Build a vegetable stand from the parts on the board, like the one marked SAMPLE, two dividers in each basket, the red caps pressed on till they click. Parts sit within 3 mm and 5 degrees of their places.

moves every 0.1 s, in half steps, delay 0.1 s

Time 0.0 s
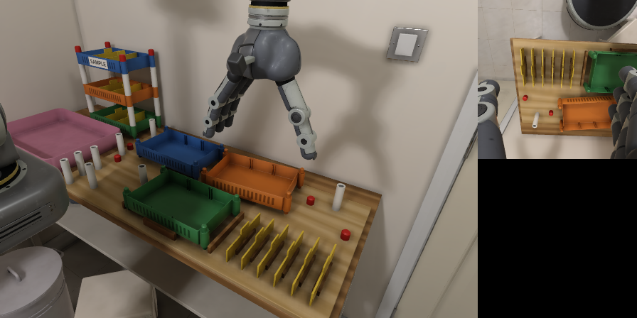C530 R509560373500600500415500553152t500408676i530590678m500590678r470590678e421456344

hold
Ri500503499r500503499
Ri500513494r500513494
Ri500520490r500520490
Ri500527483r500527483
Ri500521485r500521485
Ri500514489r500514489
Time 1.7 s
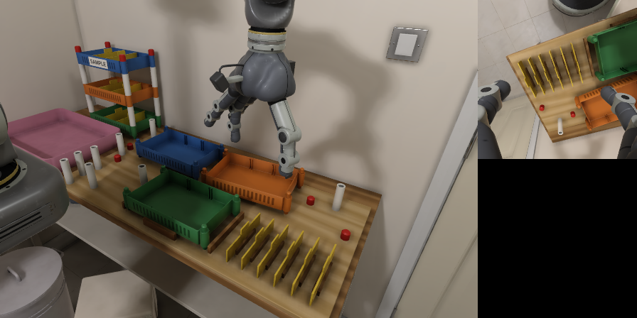C530 R509572377499600502453498588120t500425676i530624657m500568678r470624657e427458345

R496554524502570501500t500507500m500488500
R496554524502570499500t500508500m500488500
R496554522504570499500t500508499m500488500
R496552522504570499500t500509500m500488500
R498554521503570497500t500509500m500488500
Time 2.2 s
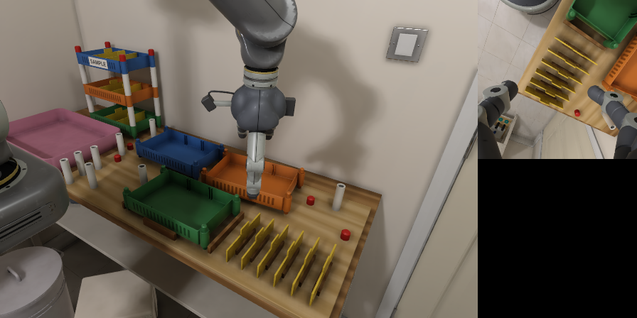C530 R508587384500600504520496598091t500436676i530624657m500549678r470624657e434461348

R498554523503570497500t500510500m500488500e523510514
R496552524503570497500t500510500m500488500e523512516
R496552522501572498500t500510500m500488500
R496554524501572498500t500510500m500488500
R496554524503570497500t500511500m500488500
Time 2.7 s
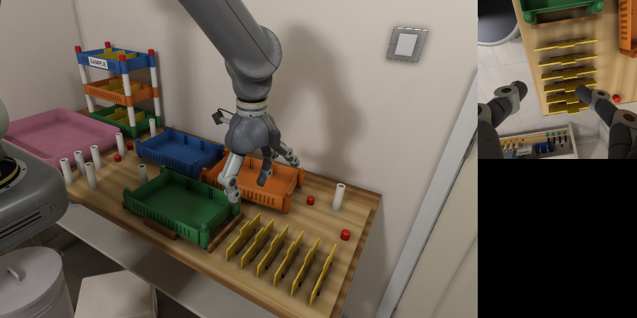C530 R507603390505600504578493563059t500449676i530624657m500531678r470624657e441464355

R498554523501570496500t500512500m500488500
R496552524501570496500t500512500m500495500
R495552526501570496500t500512500m500495500
R496554524501570496500t500513500m500497500
R498554523499570496500t500513500m500497500
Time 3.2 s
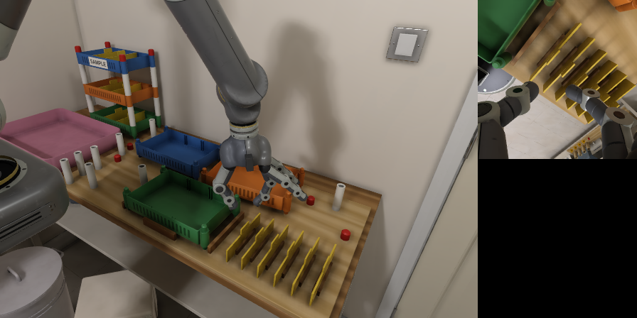C530 R507618397510600500600490499031t500466676i530624657m500520678r470624657e447470371

R498550521499566496500t500513500
R498546521499560496500t500504499i500499501m500493498r500499501
R498536517499548498500t500512495i500494505m500480491r500494505
R499526513499534498500t500505499i500500501m500495499r500500501
R500514506499520498500t500511497i500496503m500490496r500496503
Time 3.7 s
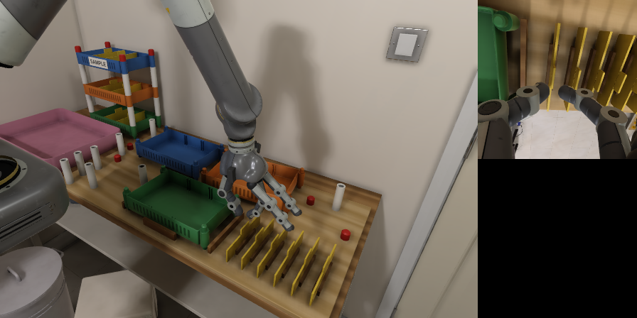C530 R507629402510599494586488450003t500481674i530621660m500506673r470621660e450478387

Rt500499502i500503497m500512505r500503497
Rt500497502
Ri500504497r500504497
hold
R498512499
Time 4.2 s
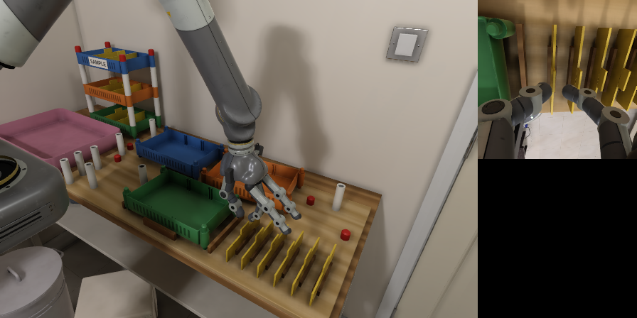C530 R506630402510599493584488448015t500480676i530625656m500518678r470625656e450478388

R497530497
R497538497
R501536498
R501526498
R499516498
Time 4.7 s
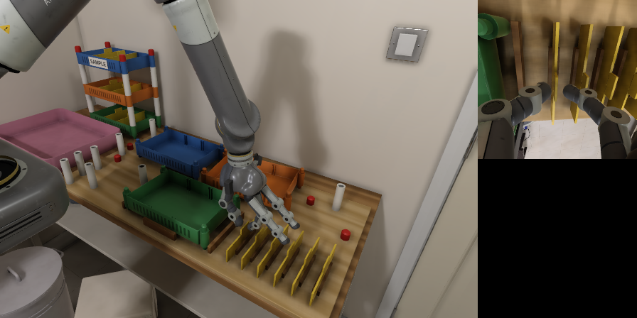C530 R506638401510599493584488448015t500480676i530625657m500518678r470625657e454483390

R500508500
R500504500
hold
Rt500505500m500495500
hold
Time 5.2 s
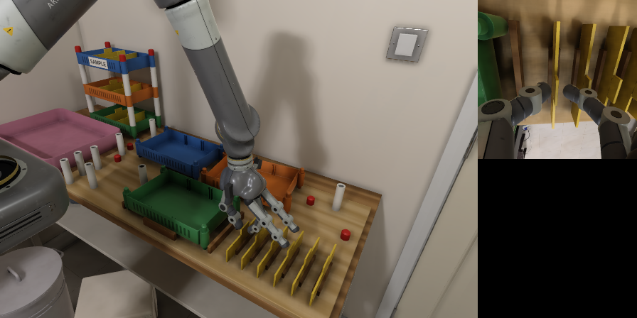C530 R506640401510599493584488448014t500480676i530625657m500517678r470625657e455484391

Rt500505500m500495500
Rt500505500m500495500
Rt500505500m500495500
Rt500505500m500494500
Rt500501500m500498499
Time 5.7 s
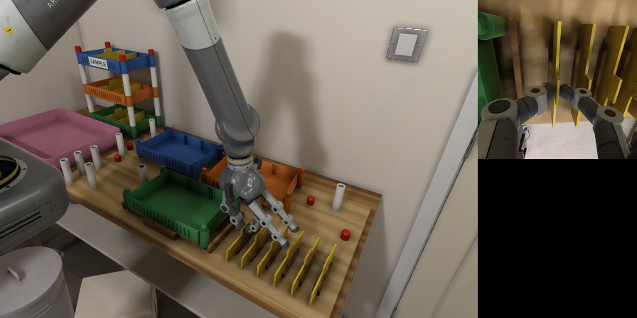C530 R506640401510599493584488448001t500487676i530625657m500511679r470625657e455484391

Rt500503498i500497503m500493496r500497503
Rt500505497i500493506m500490495r500493506
Ri500493506m500491496r500493506
Rt500506498i500492506r500492506
R500496500i500492506r500492506
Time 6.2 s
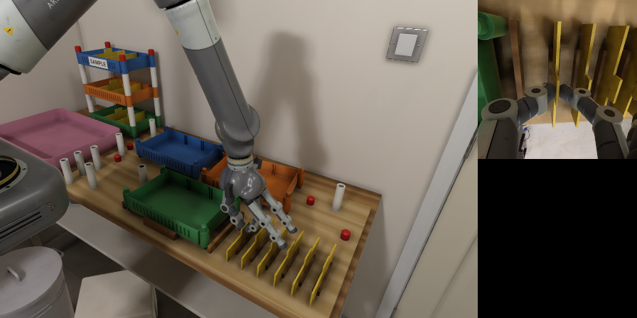C530 R506640401510599493584488448000t500487676i530617663m500510678r470617663e455484391

R500484500i500492506r500492506
R498466501i500492505r500492505
R496446501i500492505r500492505
R493432504i500492505r500492505e463456473
R481422514i500492504r500492504
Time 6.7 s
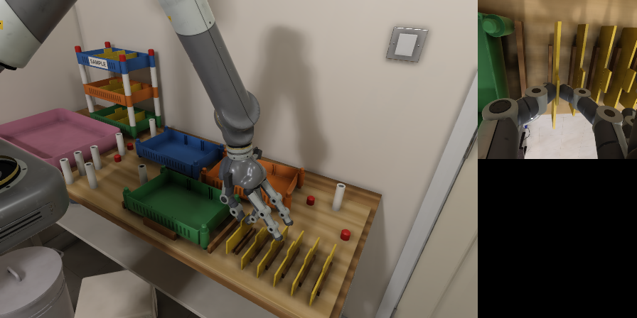C530 R505628402511599494584488448000t500487676i530605671m500510678r470605671e448477387

R467418522
R451420532499500502500
R442428537497500503500i500495502r500495502
R435446543497500503500
R428464547497500503500
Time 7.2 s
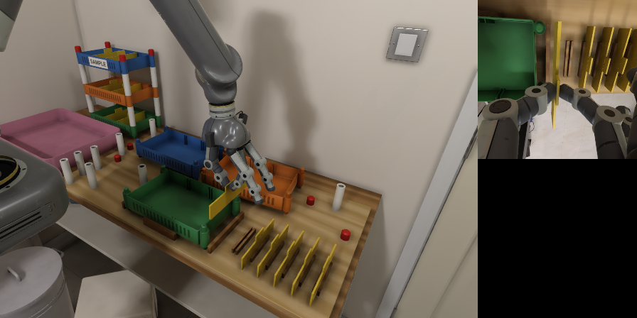C530 R492608411510599493584488448000t500487676i530596675m500510678r470596675e430464383

R419482553495500504500
R412494558495500504500
R410500558497500503500
R412500558497500503500
R415502555497500505500
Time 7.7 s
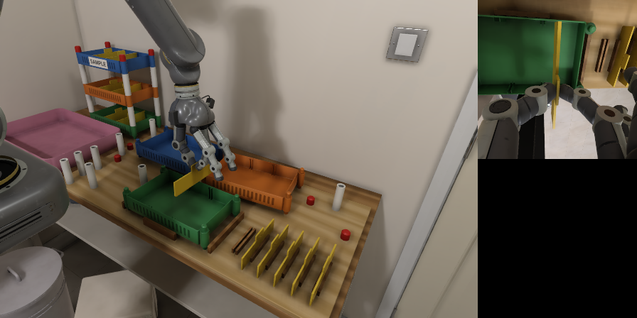C530 R468606426508599489585487448000t500487676i530595676m500510678r470595676e418462388

R421504551497500505500
R436510540
R450518530499500502500
R467528522
R481534514e511516526
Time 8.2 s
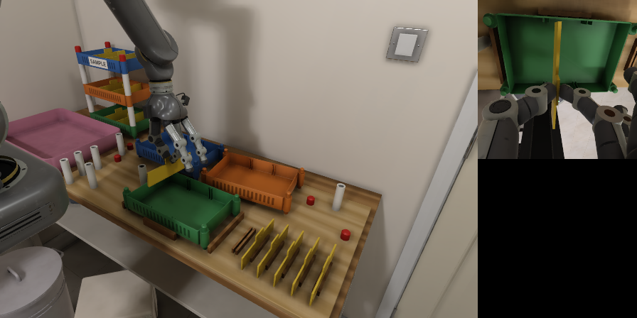C530 R451610436506599486585488448000t500487676i530595676m500510678r470595676e414464394

R491536507e517516522
R498532501
hold
R502504499500500500500
hold
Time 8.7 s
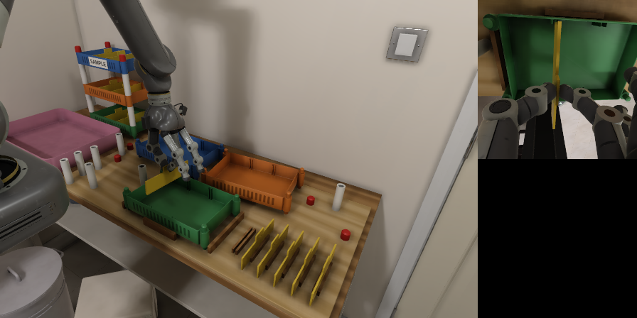C530 R450616437505599486585488448000t500487676i530595676m500510678r470595676e417467399

hold
R500508500
R499516498
R501518498
R500516500
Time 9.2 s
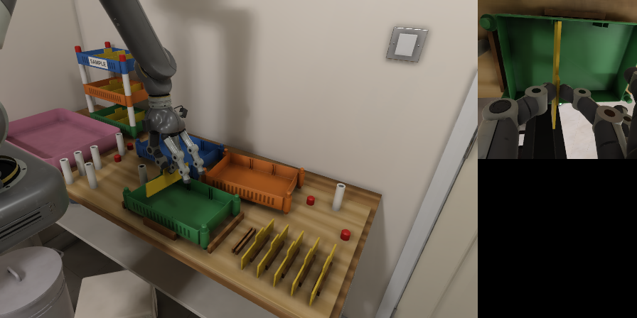C530 R450619437505599486585488448000t500487676i530595676m500510678r470595676e418468401

R500514500
R500512500
R500512500
R500510500
R501506504
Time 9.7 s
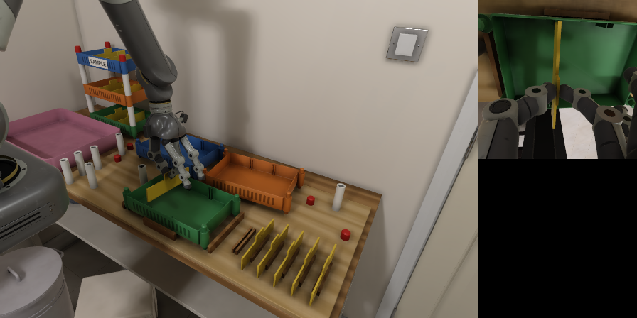C530 R450623437505599486585488448000t500487676i530595676m500510678r470595676e419470403

R503504503502498499500
R502504501506500498500
R499506498507500496500
R497506497507500496500
R497506497505500496500
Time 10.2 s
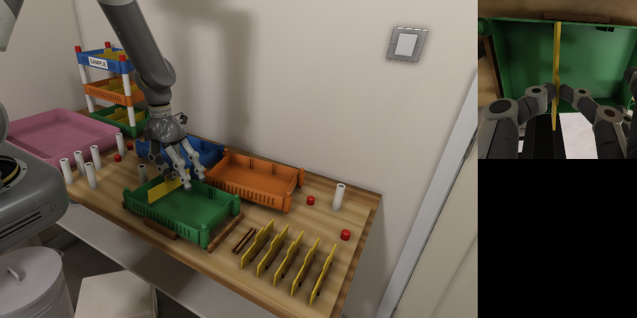C530 R451624437507599491585489448000t500487676i530595676m500510678r470595676e418470403

R497508497505500496500
R497508497505500496500
R499510496
R499514496
R499520498
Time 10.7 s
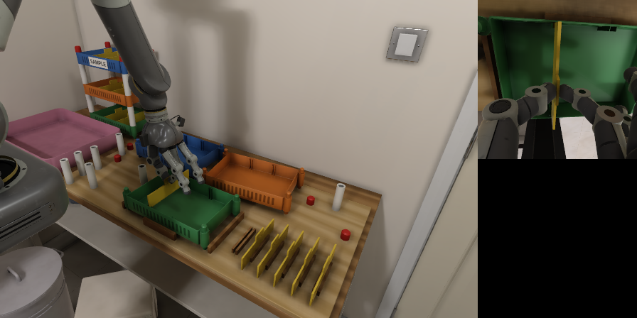C530 R450627437510599494584489448000t500487676i530595676m500510678r470595676e418470404

R499526498
R499528498
R500526500
R500518500
R500512500
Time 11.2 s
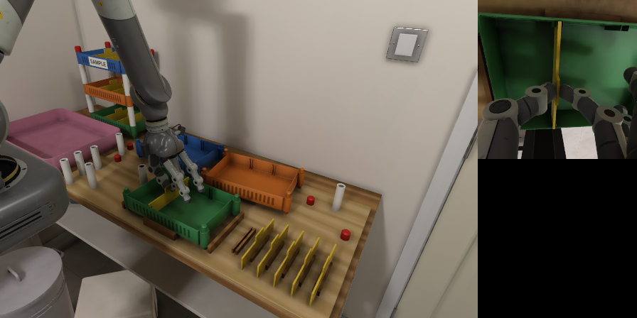C530 R450634436510599494584489448000t500487676i530595676m500510678r470595676e420475409

hold
hold
hold
Rt500505498m500494498
Rt500502499m500498499
Rt500499500m500501500
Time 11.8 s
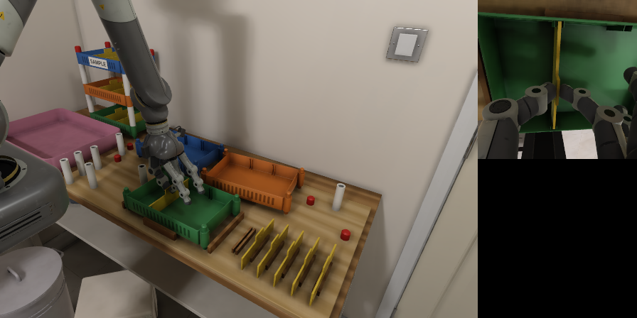C530 R450635436510599494584489448000t500487676i530595676m500511678r470595676e420475410

Rt500498500m500502500
Rt500496500m500503500
Rt500495500m500504500
Rt500494500i500514493m500506500r500514493
Ri500520489r500520489
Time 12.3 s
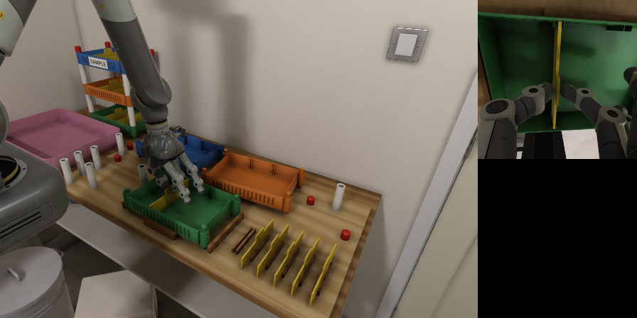C530 R450635436510599494584489448010t500482676i530598675m500515678r470598675e420475410

Ri500519488r500520488
Ri500515489r500515489
R500496500i500511491r500510492
R500484500r500507494
R501470498i500504497
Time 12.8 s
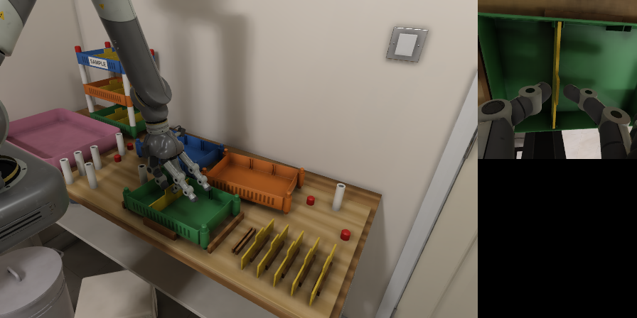C530 R450633436510599494584489448016t500479676i530622659m500518678r470622659e419474408

R509456493i500502498r500502498
R518448489
R535452478r500501499
R551464467
R569484458i500503497
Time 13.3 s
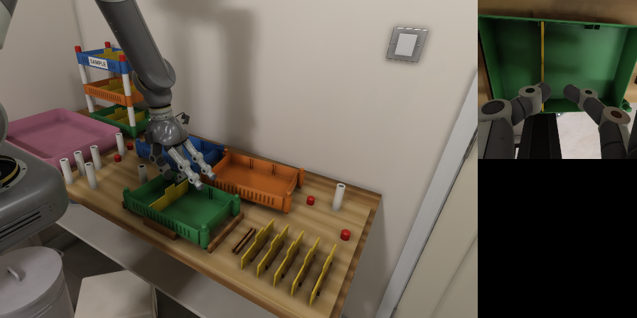C530 R457621431510599494584489448016t500479676i530619662m500518678r470624657e420467397

R582498452i500503497
R587506447i500503497e551508475
R586508445499500498500i500503497e553510475
R585508445i500503497
R586508449
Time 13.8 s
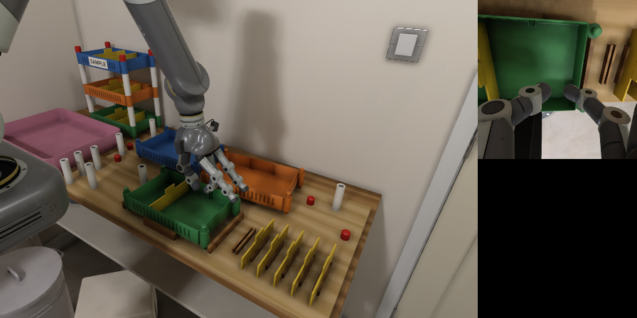C530 R481622417510599494585488448016t500479676i530616664m500518678r470624657e433469390

R585510447i500505496
R585510445
R585508447
R583510448i500505496
R575514454i500505496
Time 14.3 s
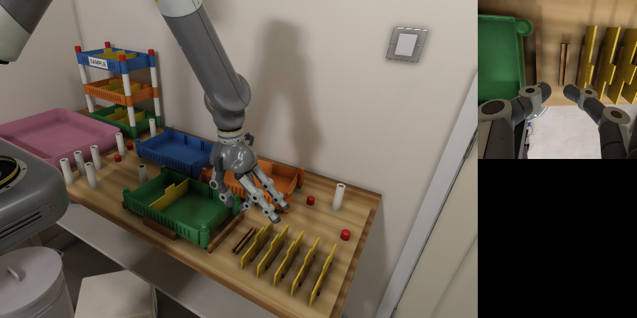C530 R505625402510599494585489448016t500479676i530621660m500518678r470624657e448474383

R562518462
R541522474
R525522485i500502498
R511512495
R502504499
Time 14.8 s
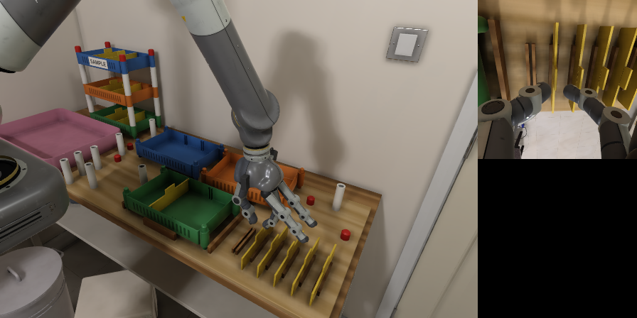C530 R515630396510599494584488448016t500479676i530623659m500518678r470624657e456480380

hold
hold
R500516500
R499532498
R499538498
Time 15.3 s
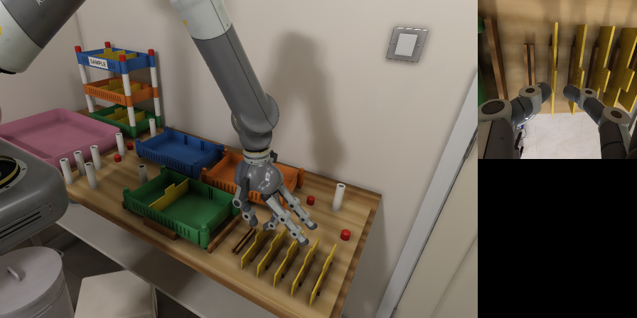C530 R515634395510599494584488448016t500479676i530623659m500518678r470624657e458482382

R500534500
R500522500
R502512499
R502506499
R499502498
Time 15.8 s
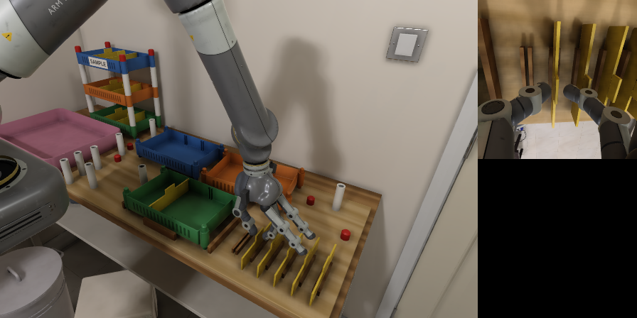C530 R515640395510599494584488448016t500479676i530623659m500518678r470624657e461486383

hold
Rt500504500i500502498m500495500
Rt500505500m500494500
Rt500505500m500494500
Rt500505500m500494500
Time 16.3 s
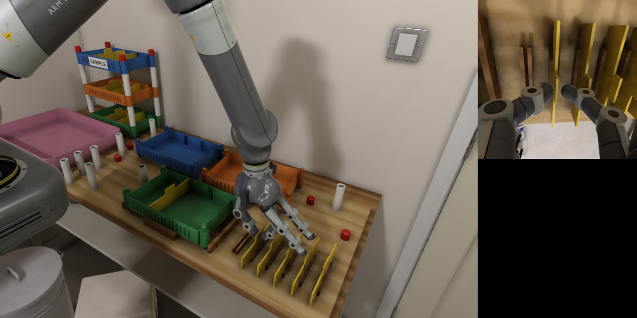C530 R515639395510599494584488448007t500483676i530622659m500513678r470624657e460486383

Rt500505500m500494500
Rt500505500m500495500
Rt500501500m500497499
Rt500503498i500501499m500493496r500497503
Rt500505497i500496503m500490495r500493506
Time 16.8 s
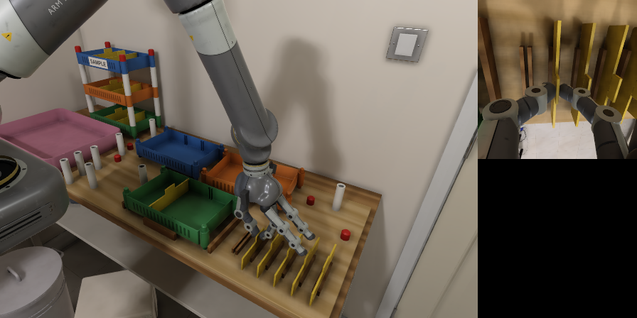C530 R515639395510599494584488448000t500486676i530622660m500510679r470624657e460486383

Ri500492506
Rt500506497i500492506m500491496r500492506
Rt500506498i500495503r500492506
Ri500499501r500492506
R500498500i500501499r500492505
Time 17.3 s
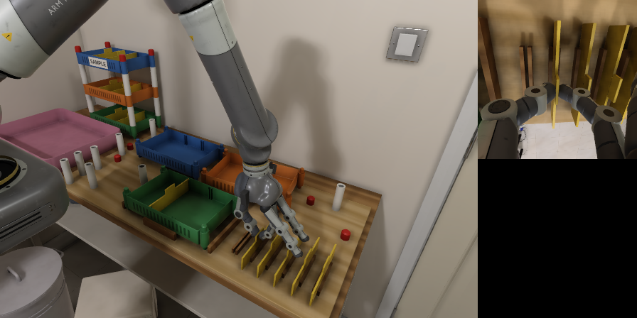C530 R515639395510599494584488448000t500487676i530606672m500509678r470612667e460486383

R500486500r500492505
R500470500i500502499r500492505e487480489
R498452501r500492505e477470484
R497440503e469464484
R488432508498500501500e459458486
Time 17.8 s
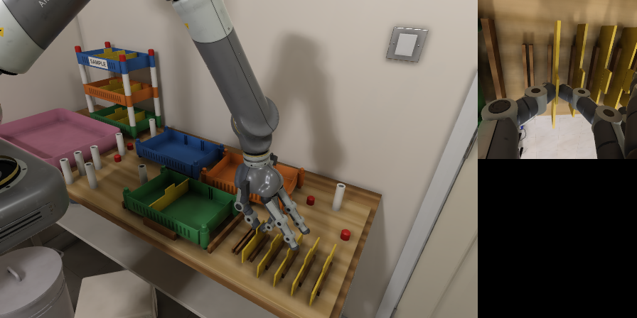C530 R515630395511599494584488448000t500487676i530606672m500509678r470600674e455479380

R479428514
R463434525
R449442533497500503500
R440442539
R433444543497500503500
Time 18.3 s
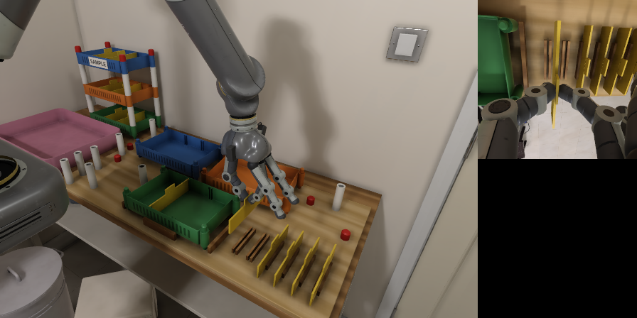C530 R504612403510599492584487448000t500487676i530607671m500509678r470599675e440468379

R426450547497500505500
R423458550495500505500
R421476553
R419490553497500503500
R426500547497500505500
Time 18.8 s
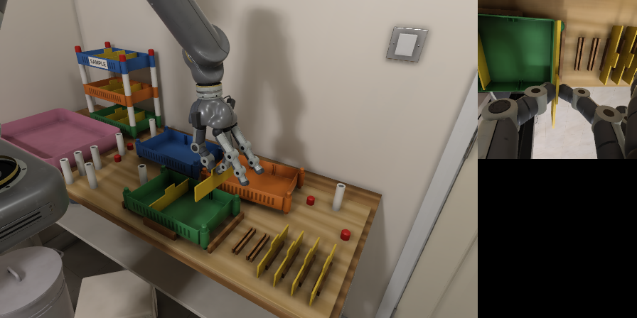C530 R482602417508599489585488448000t500487676i530607671m500509678r470599675e425462381

R436508540497500505500
R451520532e498506517
R463530525499500502500e508510521
R479540514e515516525
R490546507
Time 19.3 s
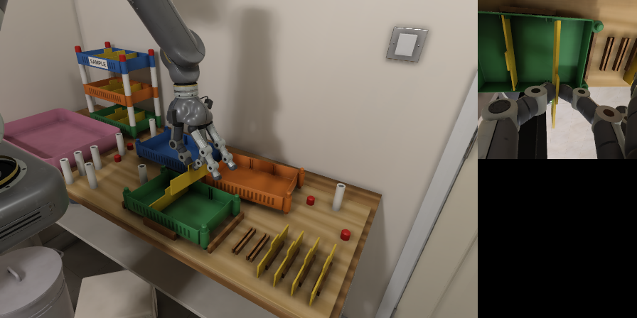C530 R469609425505599487585489448000t500487676i530607671m500509678r470599675e424464387

R497542503
R500532500500500500500
R500516500
R500504500
hold
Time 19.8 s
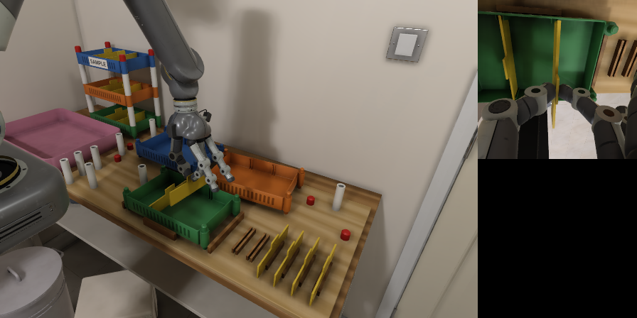C530 R469616425505599487585489448000t500487676i530607671m500509678r470599675e428467392

hold
R502508499
R502518499
R502518499
R500516500
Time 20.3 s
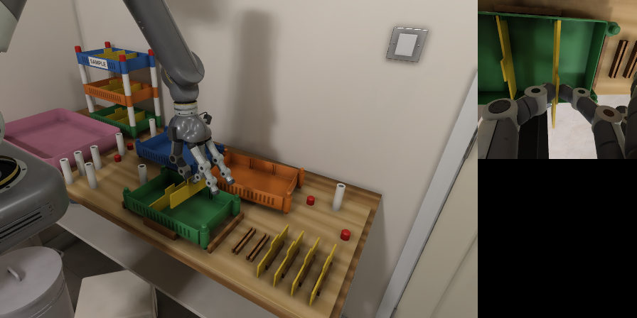C530 R469619425505599487585489448000t500487676i530607671m500509678r470599675e429468393

R499514498
R500512500
R500510500
R501510502
R501506502
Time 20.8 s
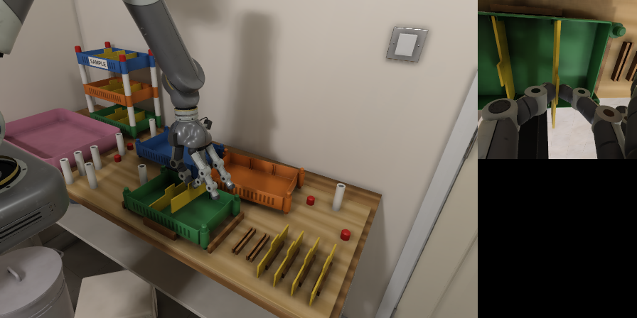C530 R469622425505599487585489448000t500487676i530607671m500509678r470599675e431470395

R501504504502500499500
R501504502503500497500
R499506498505500496500
R497506497507500496500
R497508497507500496500
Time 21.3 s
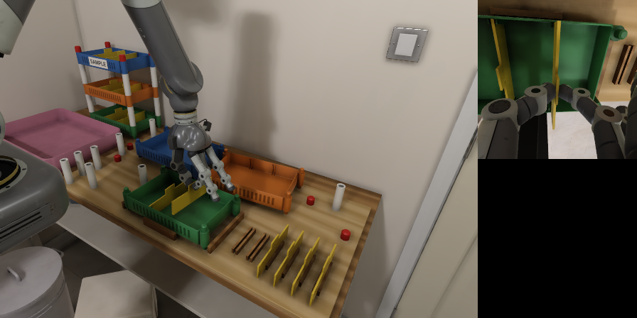C530 R469624425507599491585489448000t500487676i530607671m500509678r470599675e430470395

R497508497507500496500
R499508496505500496500
R499510496
R499514498
R499520498
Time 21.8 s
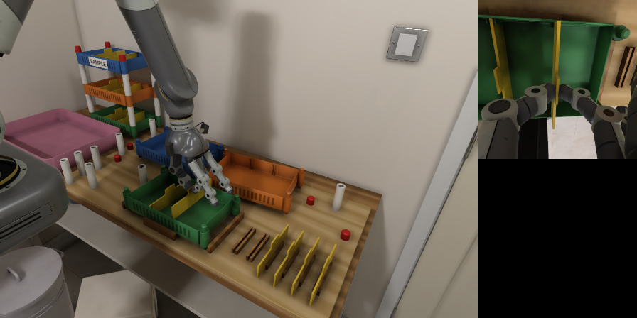C530 R469627425510599494584489448000t500487676i530607671m500509678r470599675e430471396

R499526498
R499528498
R498526501
R500518500
R500512500
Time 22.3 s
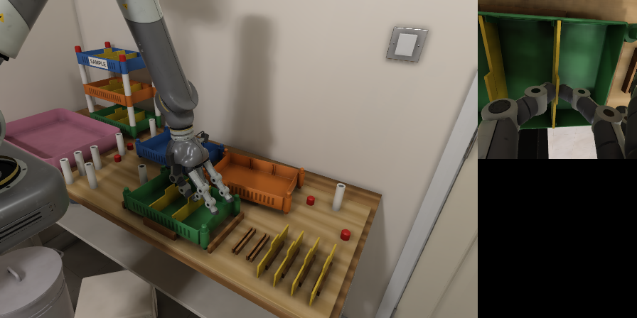C530 R469634424509599494584489448000t500487676i530607671m500509678r470599675e433475401

hold
hold
hold
Rt500505498i500501499m500494498
Rt500502499i500501500m500498499
Rt500499500i500501500m500501500
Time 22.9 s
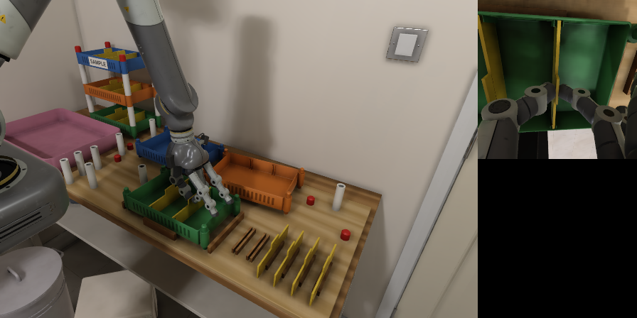C530 R469634424510599494584489448000t500487676i530605672m500510678r470599675e433475401

Rt500498500m500502500
Rt500496500m500503500
Rt500495500m500504500
Rt500494500i500508494m500507500r500512492
Rt500496500i500511492r500519488
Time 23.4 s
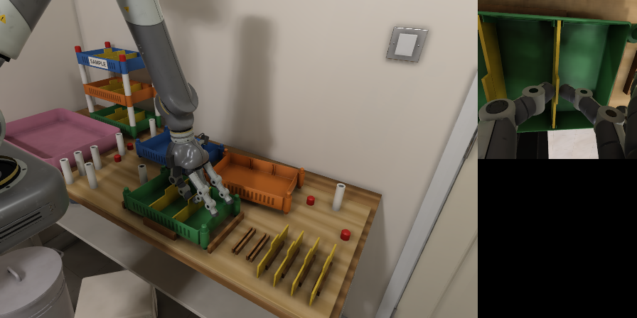C530 R469634424510599494584489448009t500482676i530606672m500514679r470600675e433475401

Ri500509493r500519487
Ri500514489r500513490
R500496500i500512490
R500484500r500505496
R501470498
